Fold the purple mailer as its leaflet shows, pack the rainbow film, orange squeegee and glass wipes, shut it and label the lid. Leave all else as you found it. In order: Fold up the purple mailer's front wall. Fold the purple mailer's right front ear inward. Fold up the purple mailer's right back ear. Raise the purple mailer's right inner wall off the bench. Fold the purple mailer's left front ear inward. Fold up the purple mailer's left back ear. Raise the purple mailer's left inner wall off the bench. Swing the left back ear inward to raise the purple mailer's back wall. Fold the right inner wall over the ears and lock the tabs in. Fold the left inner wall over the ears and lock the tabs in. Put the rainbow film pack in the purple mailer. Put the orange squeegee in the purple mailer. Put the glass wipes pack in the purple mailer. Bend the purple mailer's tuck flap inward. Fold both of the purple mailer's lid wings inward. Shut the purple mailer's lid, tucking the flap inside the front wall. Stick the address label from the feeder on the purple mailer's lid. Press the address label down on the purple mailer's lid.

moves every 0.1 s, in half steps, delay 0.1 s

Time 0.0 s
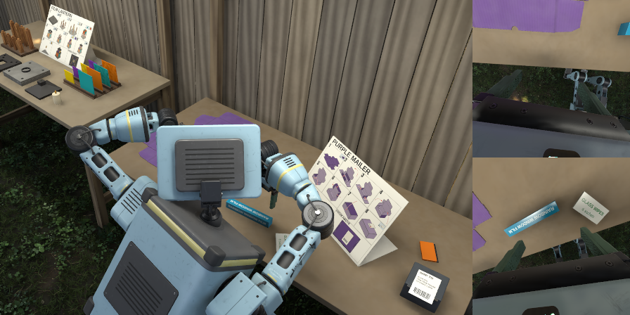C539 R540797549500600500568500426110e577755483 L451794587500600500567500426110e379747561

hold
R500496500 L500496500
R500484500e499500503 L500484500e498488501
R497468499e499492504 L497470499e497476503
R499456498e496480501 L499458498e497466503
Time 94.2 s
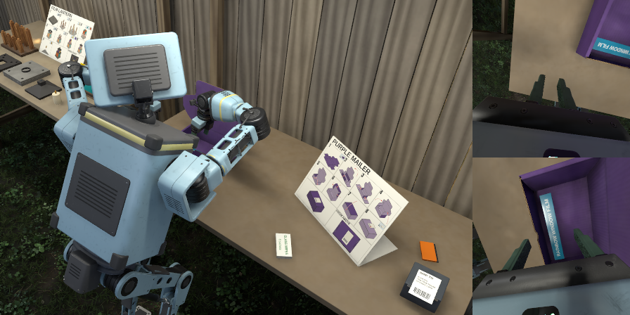C539 R476805650481597512557501583086e531737583 L419797660500600500582500443025e343741665

B500495500
B500492500
B500489501
B499487501
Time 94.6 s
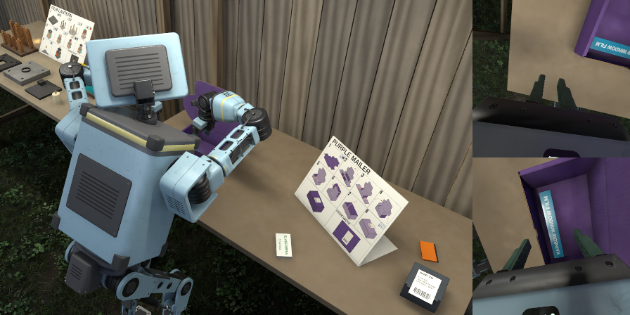C539 R478805649481597512556501583086e533737582 L421797659500600500582500443025e344741664

B499485500
B500482500
B500480501
B500477501
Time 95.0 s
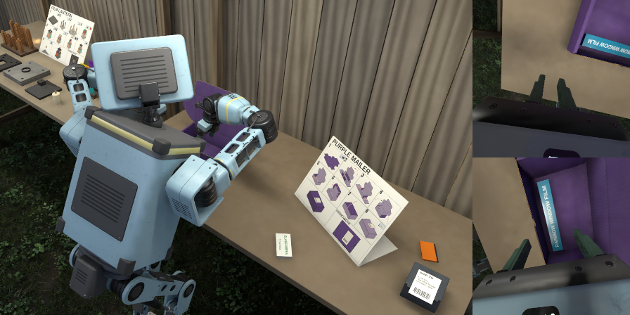C539 R483805645481597512556501583086e538737578 L427797655500600500582500443025e349741660

B499475501
B499473501
B499472501
B500470501
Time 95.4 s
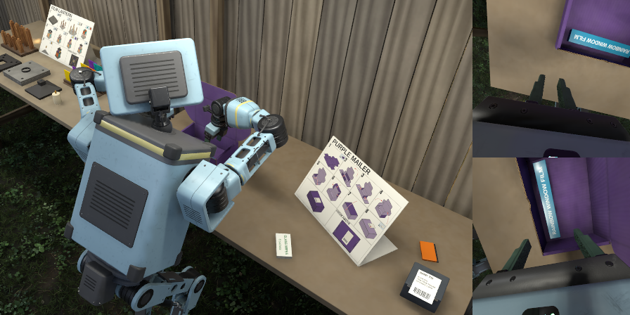C539 R492805638481597512556501583086e547737572 L436797648500600500583500444025e358741654

B500468501
B499467501
B499465501
B499464502
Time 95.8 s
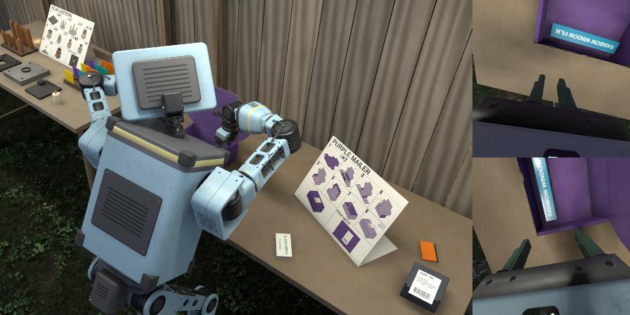C539 R503805630481597512556501583086e558737564 L447797640500600500583500444025e369741646

B499463502
B499462501
B500461501
B500461502
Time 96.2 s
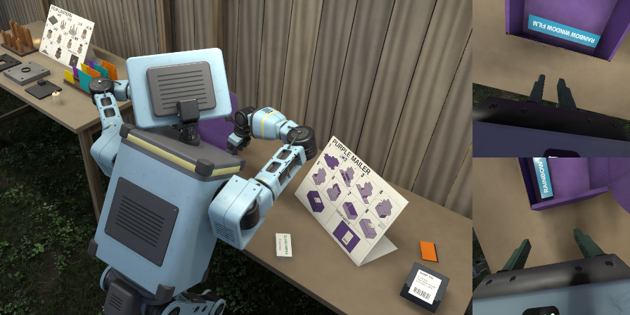C539 R516805621481597512555501583086e571737556 L460797631500600500583500444025e381741636

B499461502
B499460501
B499460501
B499461501
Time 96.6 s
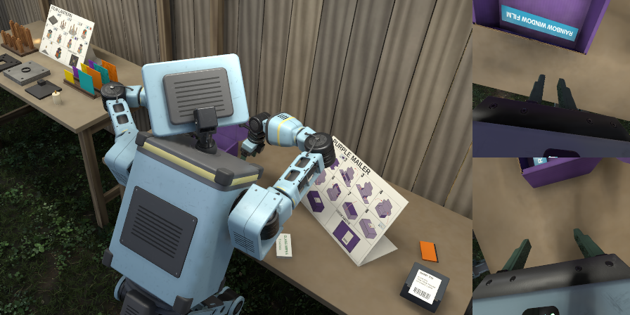C539 R530805612481597512555501583086e585737546 L474797621500600500583500445025e395741626

B499461502
B499461502
B499462501
B500463501
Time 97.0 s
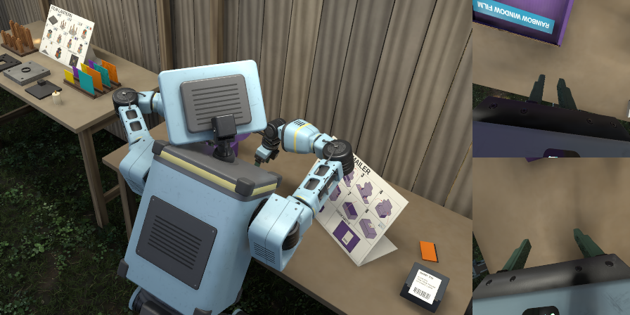C539 R544805602481597512555501584086e599737537 L487797611500600500584500445025e409741615

B500464501
B499466501
B499467501
B499468502
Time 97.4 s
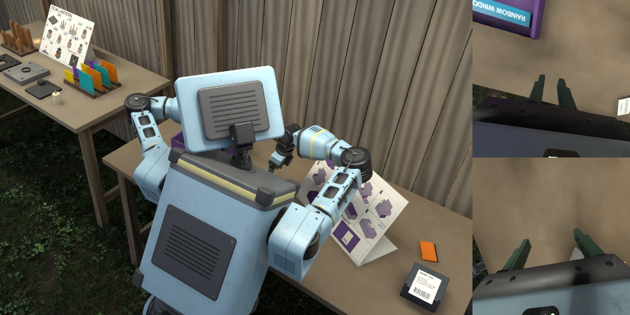C539 R556805594481597512554501584086e612737528 L500797602500600500584500445025e421741606

B500470502
B500472501
B499474500
B499476501
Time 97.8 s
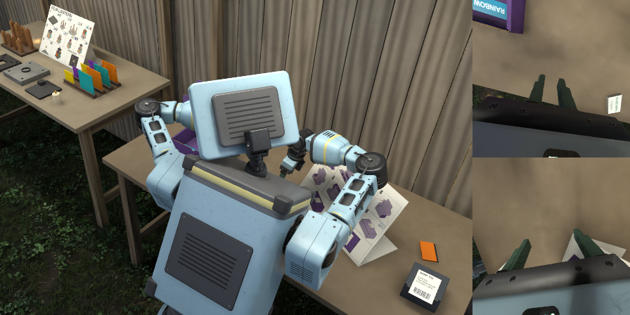C539 R567805587481597512554501584086e623737522 L510797595500600500584500446025e432741599

B500478501
B500480501
B499482500
B499485500
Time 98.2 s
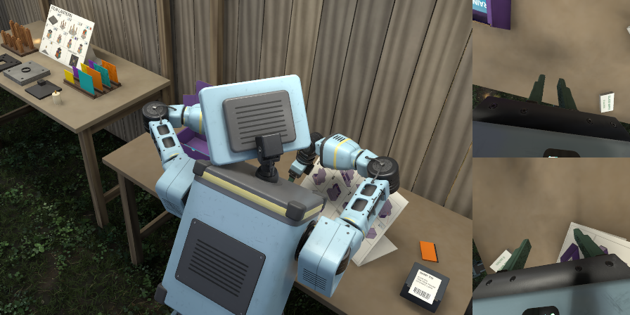C539 R574805581481597512554501584086e631737516 L518797590500600500584500446025e440741593

B500488501
B500490501
B500492500
B500495500
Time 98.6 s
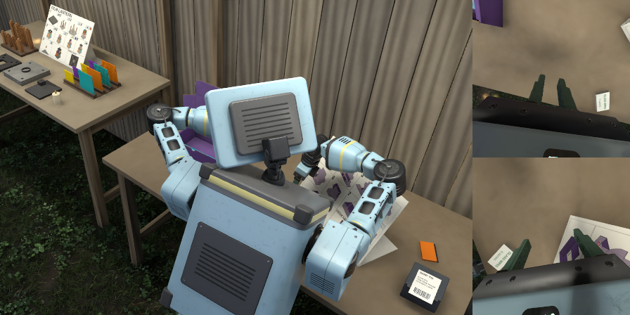C539 R578805579481597512554501584086e636737513 L522797587500600500584500446025e444741590

hold
hold
hold
hold
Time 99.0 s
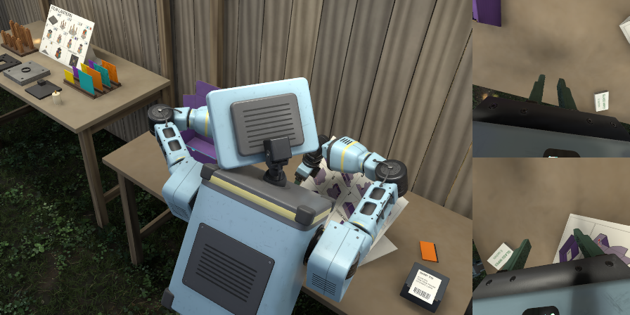C539 R579805578481597512554501584086e637737513 L522797587500600500584500446025e445741589

hold
R532464489502510499500
R565428479502518499500
R580412474502522499500e547448438
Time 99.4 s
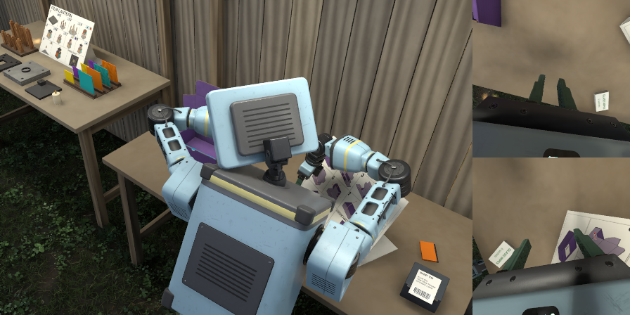C539 R584799577482597513558500582086e639735511 L522797587500600500584500446025e445741589

R579416472501522497500
R578416474501522497500
R576418475501522497500
R577418477502522499500e525462441
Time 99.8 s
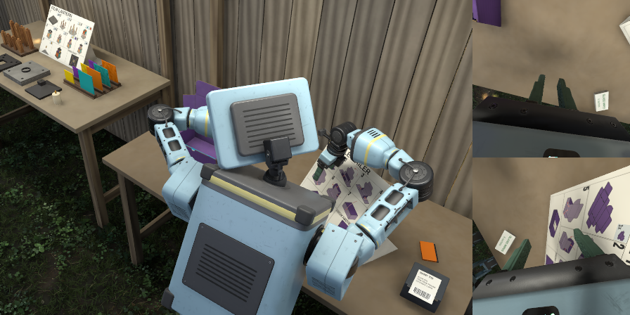C539 R601781571485597518571498571086e648725497 L522797587500600500584500446025e445741589

R576418475502522499500
R578422476501522497500
R583430477499520498500
R590446479498520501500e515488457
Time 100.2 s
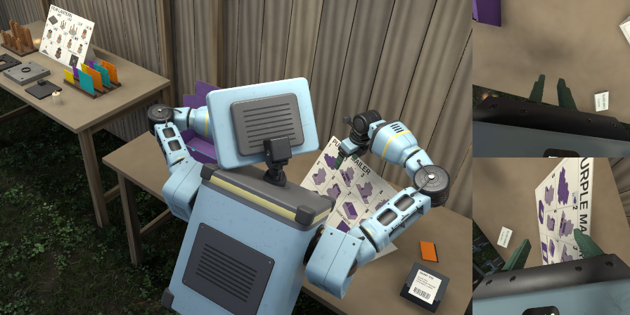C539 R618763565489597521581496558086e653718485 L522797586500600500584500446025e445741589

R597462481497522503500e515494461
R604478482496522501500e515502470
R608486483494522502500e515508474
R611490484495522504500e513512483
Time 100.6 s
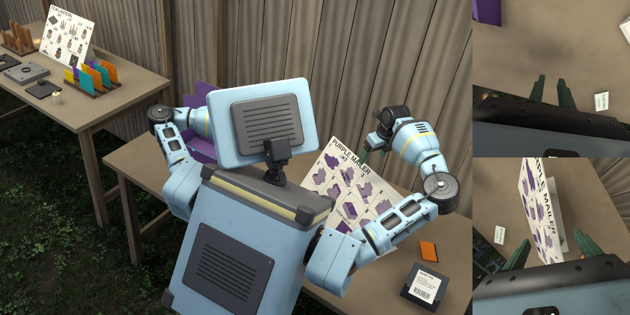C539 R640756561491597521590499544086e657717476 L522797586500600500584500446025e445741589

R611494484495522504500e511512488
R606504477495522504500e510512486
R602516470496522501500e514516479
R586540461498522501500e522524465
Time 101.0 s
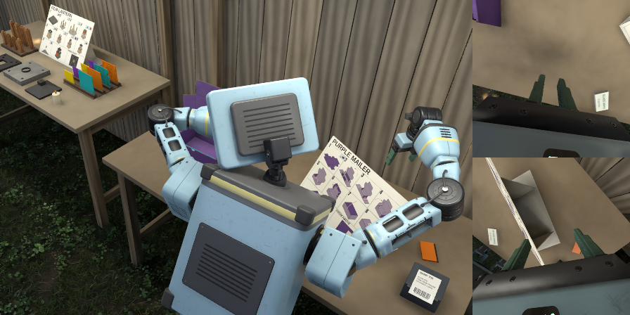C539 R664756556491598518596504528086e659720473 L522797587500600500584500446025e445741589

R568560456500522500500
R556580452501522497500
R549586450501522497500
R546588449501522497500e521536442
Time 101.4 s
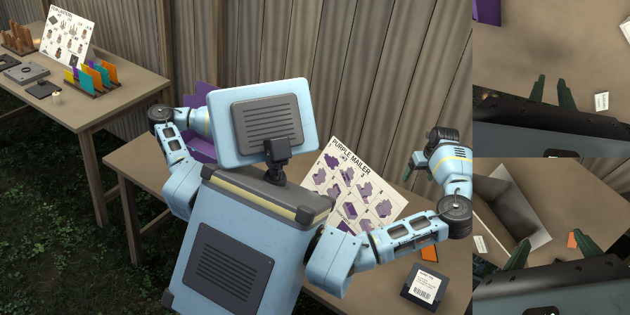C539 R678770546495598520599503512086e665727463 L522797586500600500584500446025e445741589

R547590451501522497500
R547590451501522497500
R548592448502522499500
R548592448502522499500
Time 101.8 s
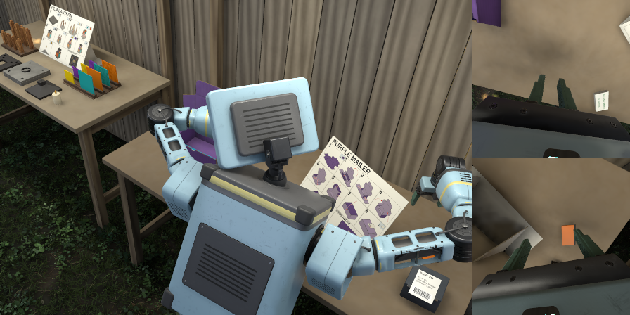C539 R689790535500598521600501495086e669736451 L522797586500600500584500446025e445741589

R546592449501522497500e505534458
R544588454501520497500e502526468
R539580458501518497500
R529564467500514500500
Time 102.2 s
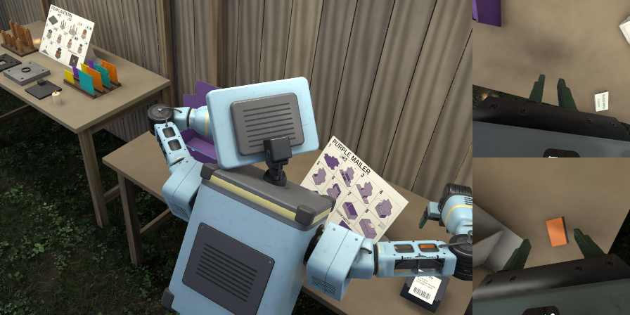C539 R699810524504598521598500480086e670743442 L522797586500600500584500446025e445741589

R519540481502510499500
R508522491
R501506497
hold
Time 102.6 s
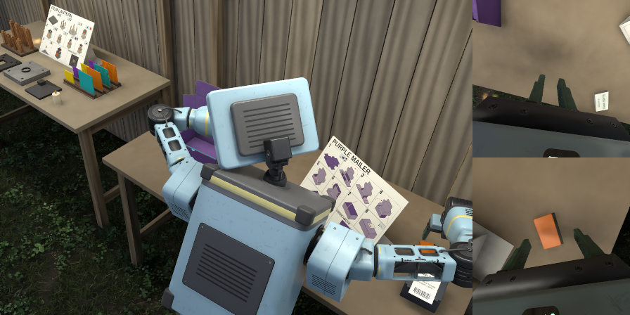C539 R702817520506597522596500474086e671747439 L522797586500600500584500446025e445741589

hold
hold
R493528504498492501500
R489556510498484501500
R491564509500486500500
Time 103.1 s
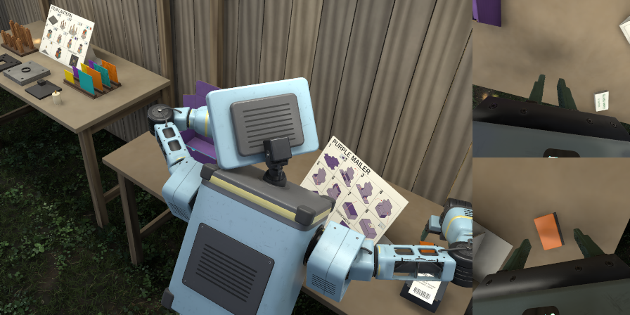C539 R701822521505598521597500478086e671748440 L522797586500600500584500446025e445741589

R495554504e503514514
R498542501500498500500e500506513
R498530501
R501520502
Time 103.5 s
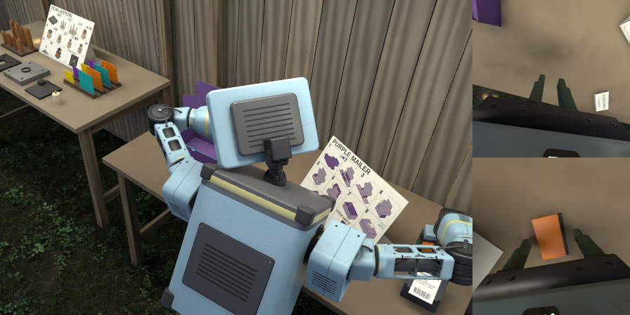C539 R700832522504598522598500482086e671751443 L522796586500600500584500446025e445741589

R499514498
R500502500
R500502500500500500495
hold
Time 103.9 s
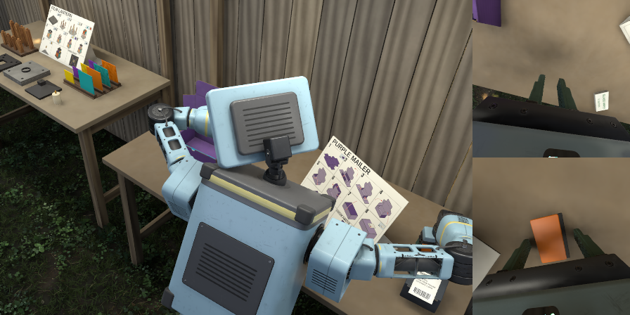C539 R700834522504598522598500482085e671752444 L522797586500600500584500446025e445740589

R498500501500500500495
hold
R498500501501500502495
hold
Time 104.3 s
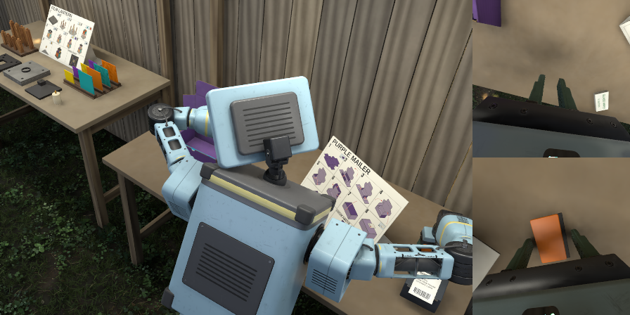C539 R700834522504598521598499482071e671752444 L522797586500600500584500446025e445740589

R500502500500500500495
hold
R500502500500500500495
hold
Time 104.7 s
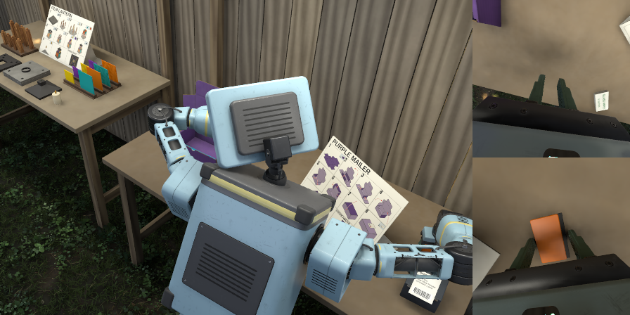C539 R700834522504598522598499482061e671752444 L522797586500600500584500446025e445740589

R498500501501500502495
hold
R500502500500500500495
hold
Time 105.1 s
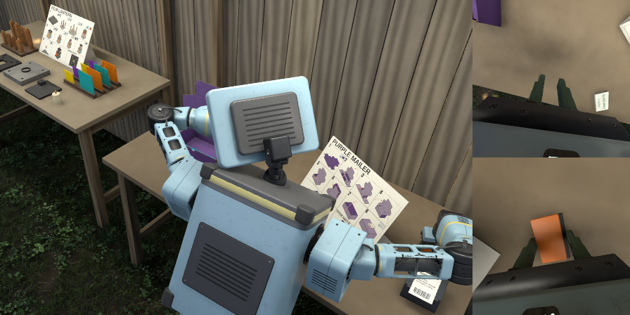C539 R700834522504598522598500482059e671752444 L522797586500600500584500446025e445740589

R500492500
R500474500
R500452500
R500438500
